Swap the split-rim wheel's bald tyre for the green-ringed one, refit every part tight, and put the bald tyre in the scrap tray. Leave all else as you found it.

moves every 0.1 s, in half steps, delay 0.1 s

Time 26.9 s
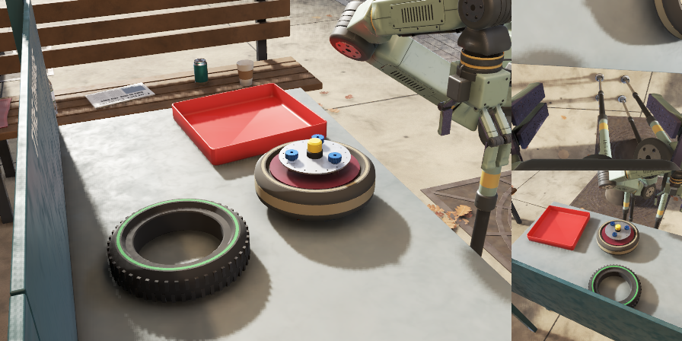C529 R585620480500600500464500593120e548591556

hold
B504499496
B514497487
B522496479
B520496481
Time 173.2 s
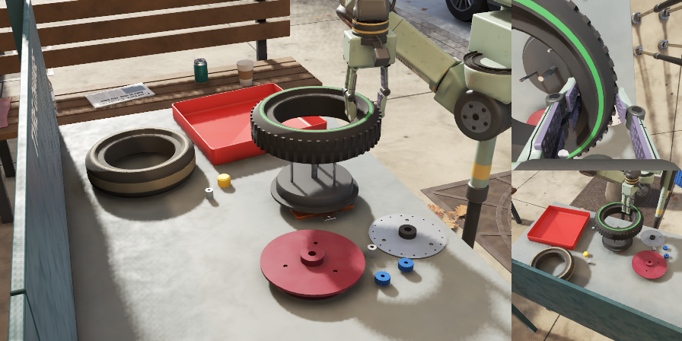C529 R547616517500600500599500512044e557591599

R500494500498500508500
hold
R500494500500500508500
hold
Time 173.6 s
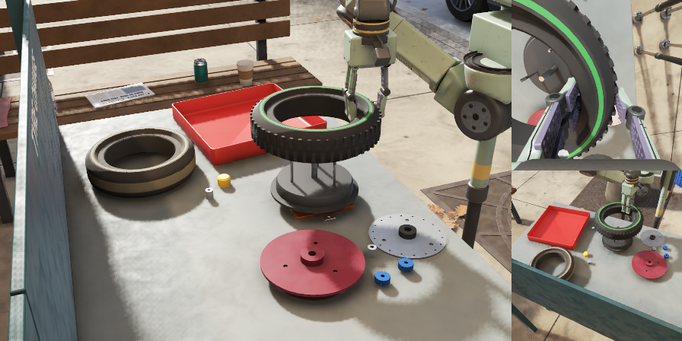C529 R547616517499600500599501512044e557592600

hold
R500510502499500506500
R500526502
R500540502
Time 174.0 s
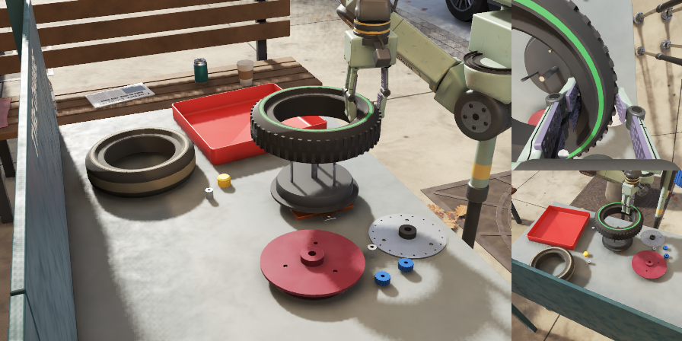C529 R547617517498600500599502512044e557592600

R500550500
R502556500
R500556500
R500554500
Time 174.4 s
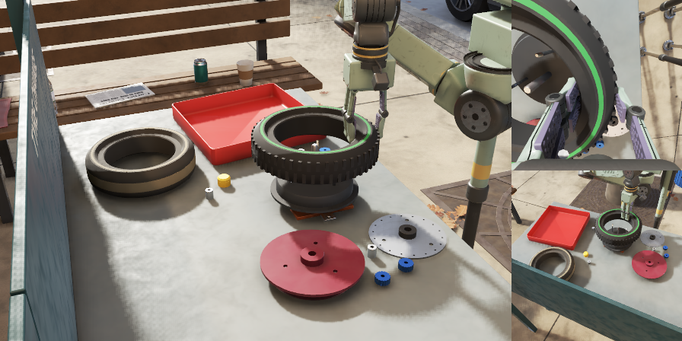C529 R547629517499600500599501512044e556598602

R500554500e507512512
R500550500e519494515
R500540500e516492510
R502528500499500506500e508502508
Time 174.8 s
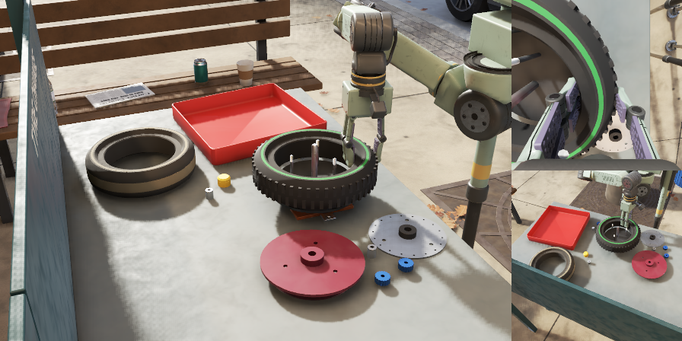C529 R547642517499600500599501512044e557601605

R500514500499500504500e501504502
R500502500e502498500
R500496500499500504500e504496501
Re504498501
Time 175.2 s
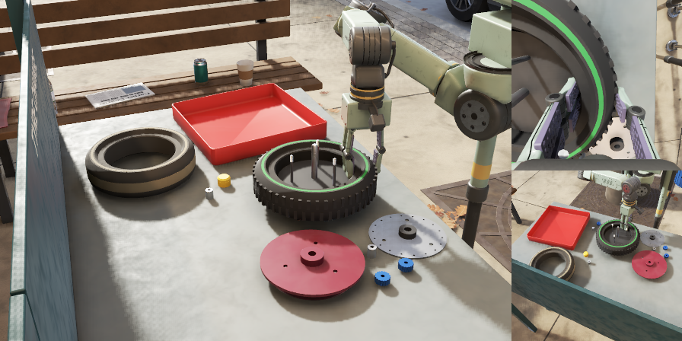C529 R547647517500600500599500512044e557602605

hold
R500500500500500500518
hold
hold
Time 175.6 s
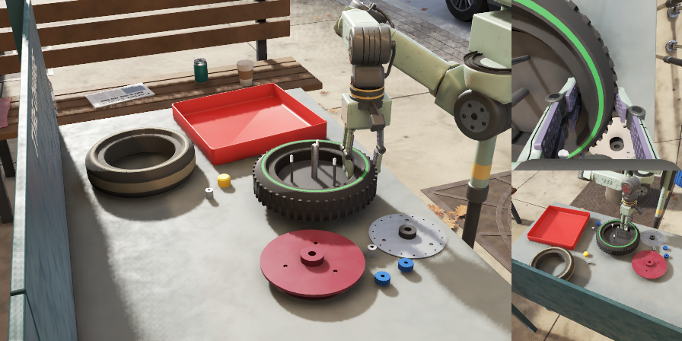C529 R547647517500600500599500512046e557602605

hold
hold
hold
R500498500
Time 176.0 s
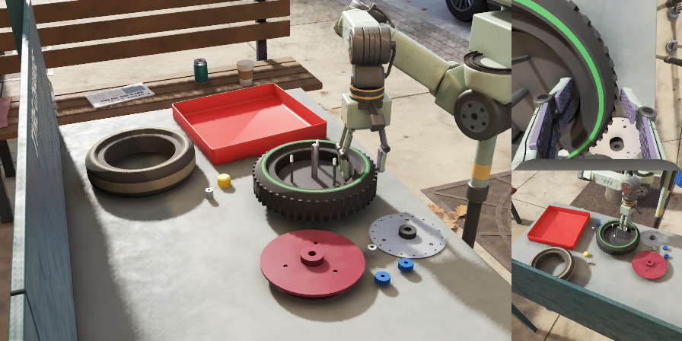C529 R547647517500600500599500512062e557602605

R500486500
R500468500
R500440500
R499420498500502500500
